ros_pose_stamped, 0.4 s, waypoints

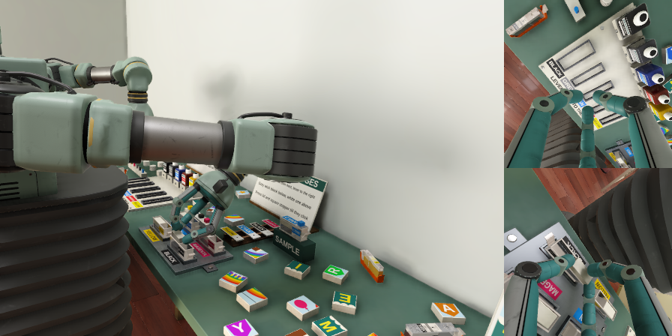R 328 -84 59, -75 1 -67, -31 88 36, 28, tips 0 -29 146, 7 4 139, -24 16 146. L 396 383 129, 0 0 -100, 100 -2 0, 17, tips 0 16 147, 14 -8 147, -14 -9 146. Base. Camera 42 -746 390, 56 79 -26, 82 -56 5
right_pose: {position: {x: 0.3280, y: -0.0837, z: 0.0585}, orientation: {x: 0.221, y: -0.886, z: -0.106, w: 0.395}}
right_gripper: {position: 0.0277}
right_thumb: {thumb_x: 0.0000, thumb_y: -0.0292, thumb_z: 0.1463}
right_index: {index_x: 0.0067, index_y: 0.0039, index_z: 0.1393}
right_middle: {middle_x: -0.0237, middle_y: 0.0160, middle_z: 0.1463}
left_pose: {position: {x: 0.3957, y: 0.3832, z: 0.1288}, orientation: {x: 0.713, y: 0.702, z: 0.000, w: 0.001}}
left_gripper: {position: 0.0169}
left_thumb: {thumb_x: 0.0000, thumb_y: 0.0165, thumb_z: 0.1467}
left_index: {index_x: 0.0145, index_y: -0.0083, index_z: 0.1467}
left_middle: {middle_x: -0.0139, middle_y: -0.0085, middle_z: 0.1464}
base: {forward: 0.0000, left: 0.0000, turn_left: 0.000}

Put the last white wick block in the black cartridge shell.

right_pose: {position: {x: 0.3298, y: -0.0838, z: 0.0567}, orientation: {x: 0.216, y: -0.867, z: -0.118, w: 0.434}}
right_gripper: {position: 0.0127}
right_thumb: {thumb_x: 0.0000, thumb_y: -0.0144, thumb_z: 0.1406}
right_index: {index_x: 0.0066, index_y: 0.0036, index_z: 0.1387}
right_middle: {middle_x: -0.0100, middle_y: -0.0037, middle_z: 0.1371}
left_pose: {position: {x: 0.3956, y: 0.3830, z: 0.1289}, orientation: {x: 0.713, y: 0.702, z: 0.000, w: 0.001}}
left_gripper: {position: 0.0171}
left_thumb: {thumb_x: 0.0000, thumb_y: 0.0162, thumb_z: 0.1466}
left_index: {index_x: 0.0142, index_y: -0.0086, index_z: 0.1464}
left_middle: {middle_x: -0.0138, middle_y: -0.0086, middle_z: 0.1464}
